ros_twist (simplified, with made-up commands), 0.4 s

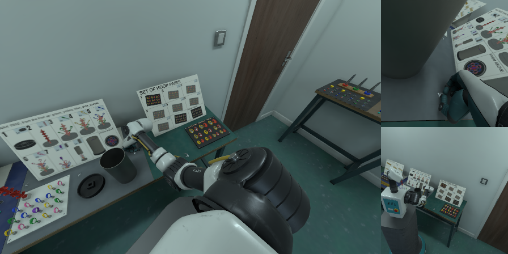R 574 -147 -4, 0 0 -100, 64 77 0, 0, tips 18 37 106, 19 53 107, 7 43 68, -10 40 60, -21 40 54. Base. Head -48 47. Camera 48 -62 664, 45 -51 -74, -75 -66 1

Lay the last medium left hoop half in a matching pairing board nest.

twist: {linear: {x: 0.000, y: -0.001, z: 0.024}, angular: {x: 0.00, y: 0.00, z: 0.00}}
gripper: {position: 0.000}
thumb: {thumb_x: 0.000, thumb_y: 0.000, thumb_z: 0.000}
index: {index_x: 0.000, index_y: 0.000, index_z: 0.000}
middle: {middle_x: 0.000, middle_y: 0.003, middle_z: -0.002}
ring: {ring_x: 0.000, ring_y: 0.003, ring_z: -0.001}
little: {little_x: 0.000, little_y: 0.000, little_z: 0.000}
cmd_vel: {linear: {x: 0.000, y: 0.000}, angular: {z: 0.000}}
head: {pan: 0.00, tilt: 0.00}
